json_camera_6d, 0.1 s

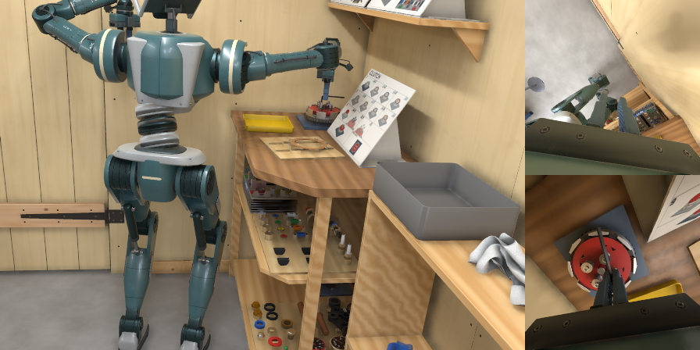R 263 -325 2132, -6 93 35, -11 35 -93, 4. L -535 -502 1996, -8 93 35, 66 -22 72, 20. Base. Camera 1388, 7 -93 -35
{"right": {"position": [0.263, -0.325, 2.132], "rotation": [0.992, 0.098, -0.080, -0.109, 0.346, -0.932], "gripper": 0.004}, "left": {"position": [-0.535, -0.502, 1.996], "rotation": [-0.750, -0.286, 0.597, 0.657, -0.216, 0.722], "gripper": 0.020}, "base": [0.000, 0.000, 0.000]}

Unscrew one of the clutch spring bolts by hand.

{"right": {"position": [0.262, -0.329, 2.130], "rotation": [0.979, 0.126, -0.160, -0.194, 0.336, -0.922], "gripper": 0.000}, "left": {"position": [-0.535, -0.502, 1.996], "rotation": [-0.750, -0.286, 0.597, 0.657, -0.216, 0.722], "gripper": 0.020}, "base": [0.000, 0.000, 0.000]}
